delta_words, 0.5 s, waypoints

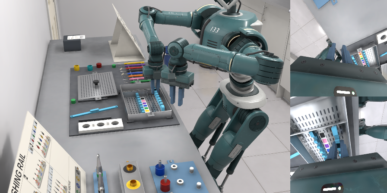R 41 726 1461, -1 100 0, 98 1 18, 11. L 112 612 1142, 0 100 0, -85 0 53, 20. Base. Camera 785, 0 46 89, 100 1 0

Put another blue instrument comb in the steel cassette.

R down 12 tipaway 0 close 5 L right 0 B500500500
